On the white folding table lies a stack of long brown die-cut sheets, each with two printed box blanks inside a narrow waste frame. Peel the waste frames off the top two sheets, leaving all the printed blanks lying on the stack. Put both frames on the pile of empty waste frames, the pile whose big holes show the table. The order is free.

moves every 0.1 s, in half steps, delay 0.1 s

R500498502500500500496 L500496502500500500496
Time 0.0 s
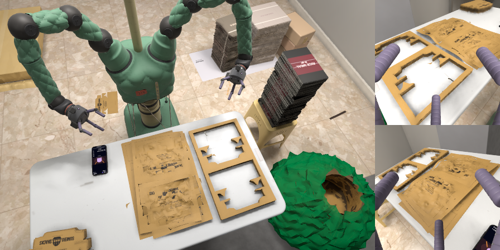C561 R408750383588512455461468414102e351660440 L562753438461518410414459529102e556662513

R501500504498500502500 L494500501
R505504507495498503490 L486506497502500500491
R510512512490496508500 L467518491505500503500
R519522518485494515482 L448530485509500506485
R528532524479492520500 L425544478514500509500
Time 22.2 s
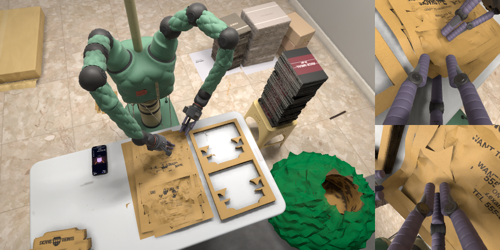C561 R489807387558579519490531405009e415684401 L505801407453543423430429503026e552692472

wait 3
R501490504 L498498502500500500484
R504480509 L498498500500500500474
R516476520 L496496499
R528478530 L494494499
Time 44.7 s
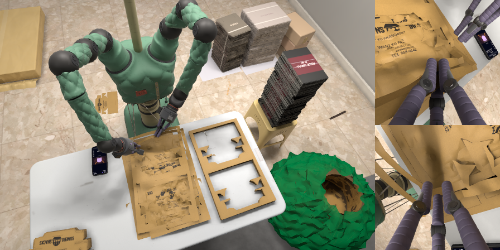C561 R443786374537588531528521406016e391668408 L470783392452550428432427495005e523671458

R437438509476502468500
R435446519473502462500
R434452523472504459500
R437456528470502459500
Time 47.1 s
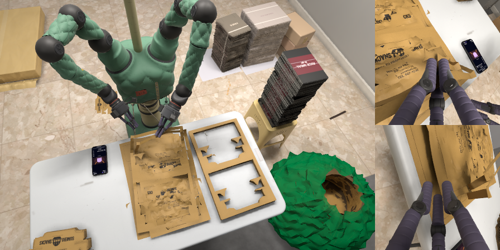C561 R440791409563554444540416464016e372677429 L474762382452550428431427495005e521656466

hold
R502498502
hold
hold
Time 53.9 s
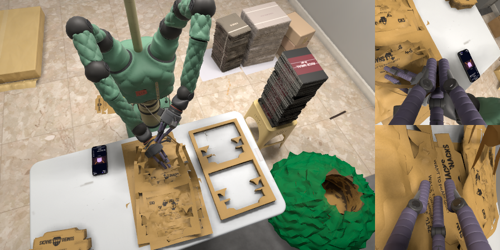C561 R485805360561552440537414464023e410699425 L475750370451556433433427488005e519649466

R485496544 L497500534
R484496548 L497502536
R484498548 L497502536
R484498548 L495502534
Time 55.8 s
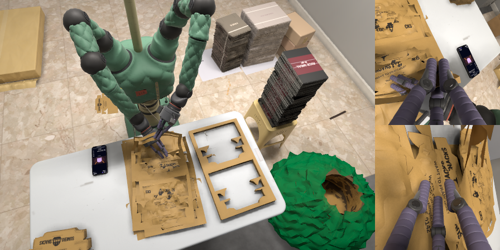C561 R481799372561552440537414464024e407692431 L473753372451556433433427488005e518650466

R507472438
R505490427
R504504431 L500496498
R504524454 L501486494
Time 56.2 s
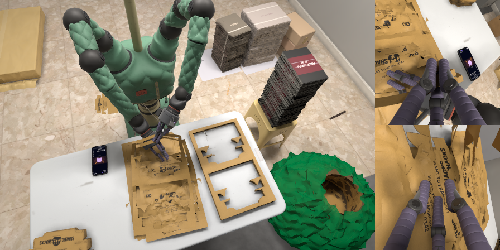C561 R482797363561552440537414464024e407692428 L473753371451556433433427488005e518651465

R501540476 L503474486
R499546494 L505462477
R498544500 L506456471
R500534502 L507452467
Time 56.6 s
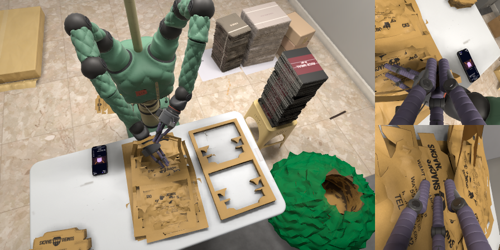C561 R482803359561552440537415463023e409698425 L474750368451556433433427488005e517649465

R500526502 L507452469
R500516502 L506452471
L505456475
L505458477
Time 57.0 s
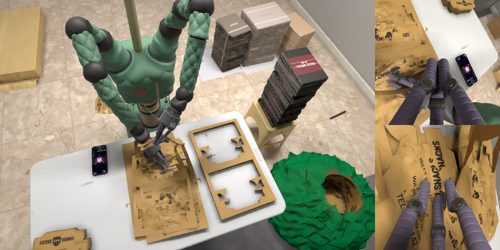C561 R482806359561551440537414464023e409701424 L475742363451556433433427488005e517647465

L505460477
L507460477
L507462477
L506464479
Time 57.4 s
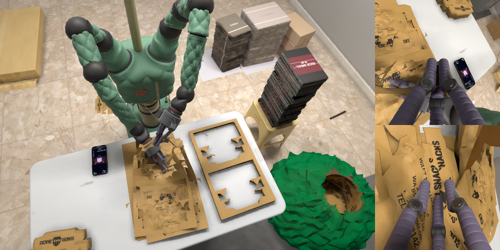C561 R482807359561551440536414464023e409701424 L475737359451556433433427488005e516646465

L504466482
hold
L501484496
hold
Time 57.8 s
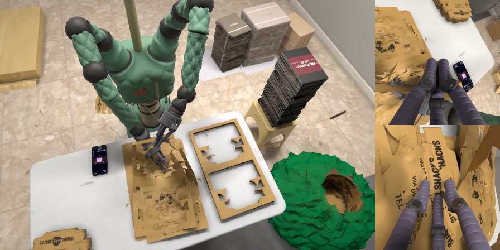C561 R482807359561551440537414464023e409701424 L476733356451556433433427488005e516645466

hold
hold
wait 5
L504488501
L510480500
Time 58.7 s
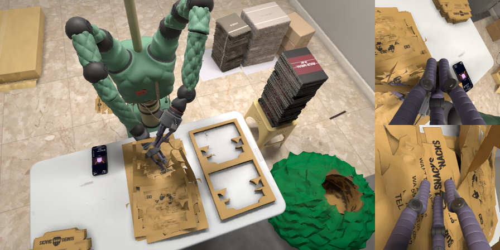C561 R482807359561551440536414464023e409701424 L476733356451556433433427488005e516645466

L515470497
L519466498
L519462498
L521462498
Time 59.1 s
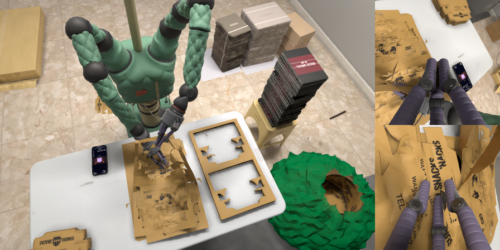C561 R482807359561551440536414464023e409701424 L479728356451556433433427488005e517644468

L521460498
L521462498
L519464498
L519468498
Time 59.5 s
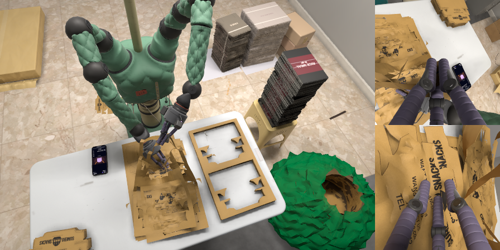C561 R482807358561551440536414464023e409701424 L482723355451556433433427488005e518642470

L513476499
hold
hold
hold
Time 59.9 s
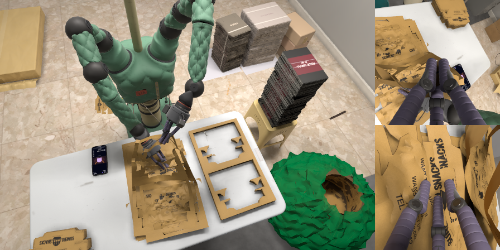C561 R482807358561551440537414464023e409701424 L484720355451556433433427488005e518642471

hold
hold
hold
hold
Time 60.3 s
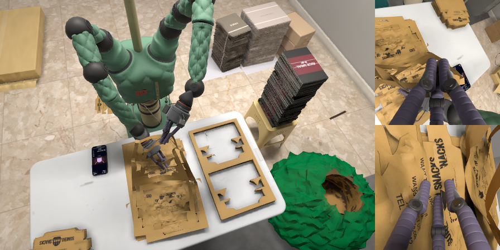C561 R482807358561551440537414464023e409701424 L484720355451555433433427488005e518642471

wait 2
L502486500
L504476499498500500500
L507466497
L507462497496500499500
L507458495
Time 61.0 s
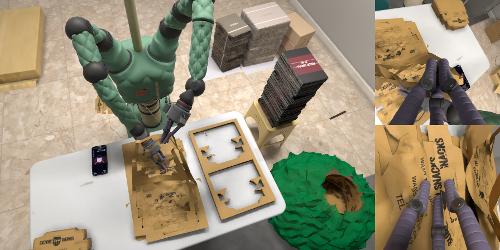C561 R482807358561551440537414464023e409701424 L485717354451555432433427489005e518641472

L507456495496500499500
L507456495
L507462497496500497500
L504474499
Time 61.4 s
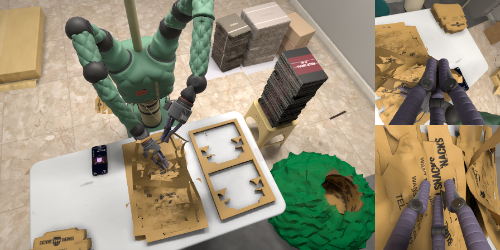C561 R482807358561551440536414464023e409701424 L486711353452554431432427490005e518640474

L502484500
L502492500500500500500
hold
L500496502
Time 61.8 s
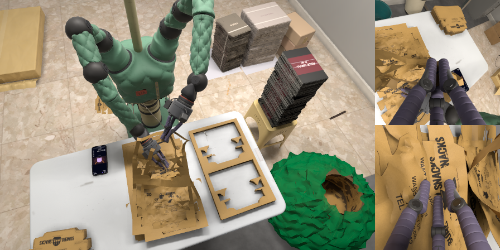C561 R482807358561551440536414464023e409701424 L486709353452554431432427491005e517639474

hold
hold
hold
hold
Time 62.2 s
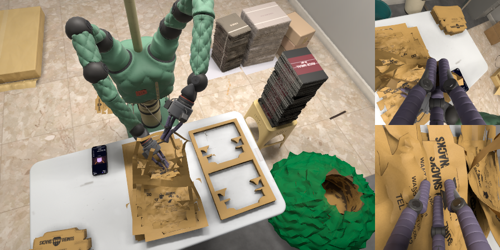C561 R482807358561551440537414464023e409701424 L486709353452554431432427491005e517639474

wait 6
L500488500
L502480498
L503470496
L503466496
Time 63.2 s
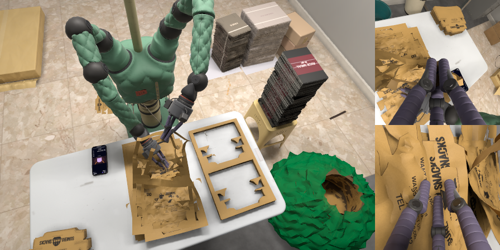C561 R482807358561551440537414464023e409701424 L486707352452554431432427490005e517639475

L501464496
L501466496
L500476498
hold
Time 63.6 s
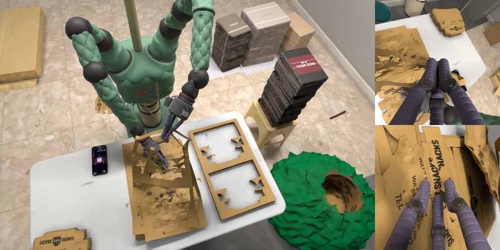C561 R482807358561551440537414464023e409701424 L487702351452554431432427491005e517638476

hold
hold
hold
hold
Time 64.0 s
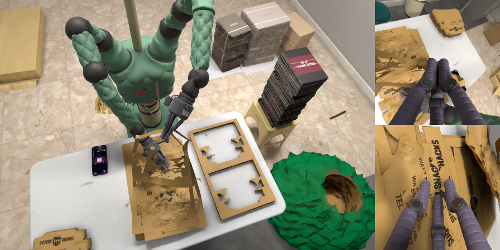C561 R482807358561551440537414464023e409701424 L487702351452554431432427491005e517638476

hold
hold
hold
hold
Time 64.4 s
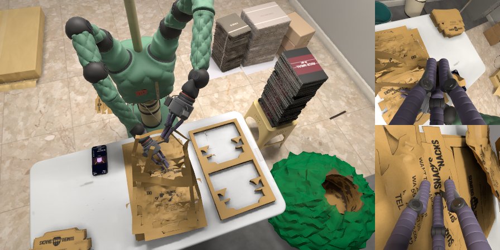C561 R482807358561551440537414464023e409701424 L487702351452554431432427491005e517638476

hold
hold
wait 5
R499494504
R499480504
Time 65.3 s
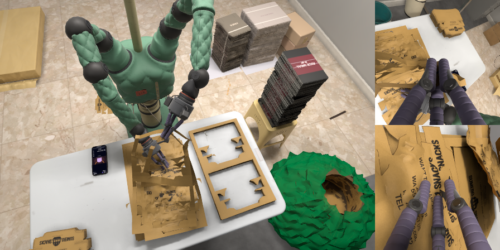C561 R482806359561551440537414464023e409701424 L487702351452554431432427491005e517638476

R499462504
R494442501500500500503
R475436491498496498500
R452438476497492495504
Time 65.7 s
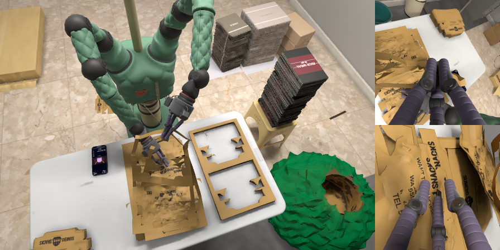C561 R481800358561552440537414464024e407695426 L487702351452554431432427491005e517638476

R426446462495488493500
R408452452493484492500
R398454448493482492500
R395456447493480492505
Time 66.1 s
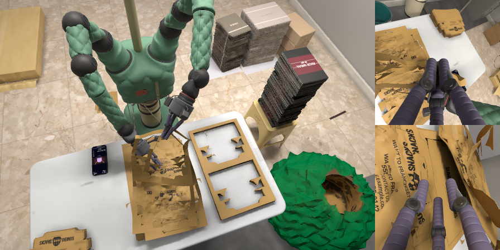C561 R467791350568547444536412470030e397690423 L487702351452554431432427491005e517638476

R393456447494480491500
R393456447494480491500
R393456447494482491500
R394458449493482492503
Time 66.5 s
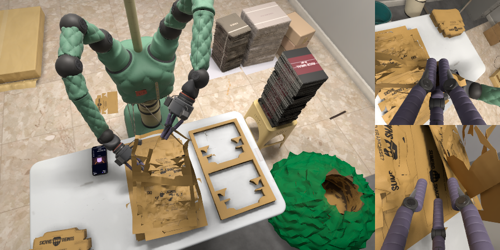C561 R453786343575542449534409476033e384688418 L487702351452554431432427491005e517638476

R407464456495484493500
R427472466495486495500 L501496504
R453480480
hold
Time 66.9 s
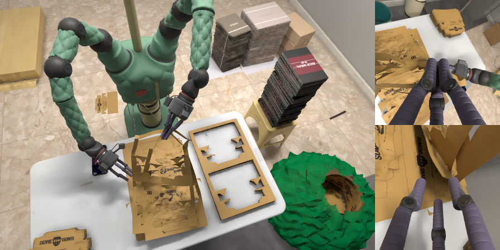C561 R440781336580538454533408481036e376688416 L486702351452554431432427491005e517638476

hold
hold
hold
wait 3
R504496503
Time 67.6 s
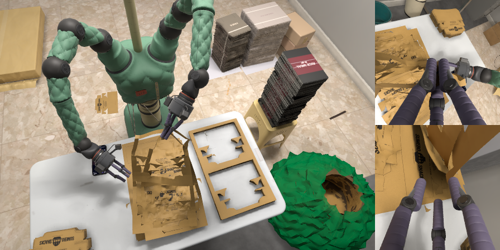C561 R439781336581538454533407482036e376688415 L486702351452554431432427491005e517638476

hold
hold
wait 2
R512500501500500500497
R525506499500500500493
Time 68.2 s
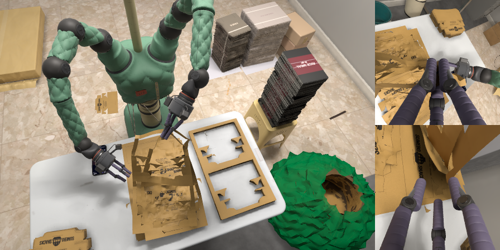C561 R439781336581538454533407482036e376688415 L487702351452554431432427491005e517638476

R537512500
R543516499
R542516495
R539514490
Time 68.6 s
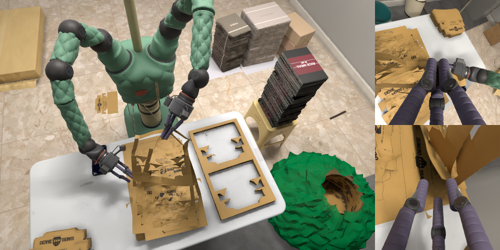C561 R445783335581538455533407482029e379691414 L487702351452554431432427490005e517638476

R535514487
R534512485
R536512485
R534510485
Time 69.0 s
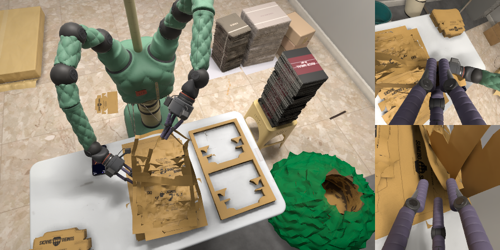C561 R451786333581538455533407481029e383694412 L487702351452554431432427490005e517638476

R532510484
R527508487500500500480
R520504492
R511500496500500500471
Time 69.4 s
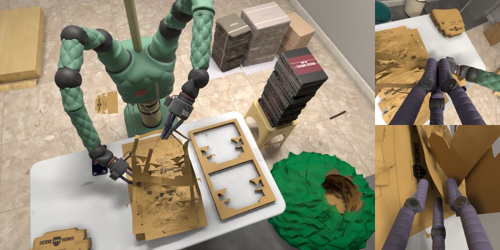C561 R455788330581538455533407481029e386697410 L487702351452554431432427490005e517638476

R504496501
R502492500
R500490502
hold
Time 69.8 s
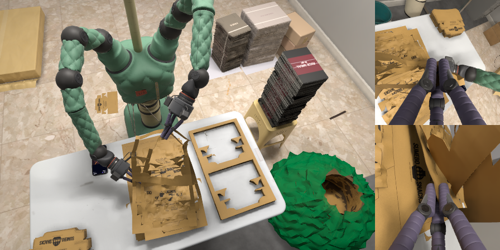C561 R456788330581538455533407481005e386697410 L487702351452554431432427491005e517638476

hold
hold
hold
hold
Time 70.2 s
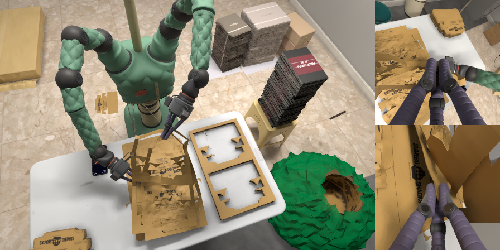C561 R455787330581538455533407481005e386696410 L487702351452554431432427491005e517638476

hold
hold
hold
hold
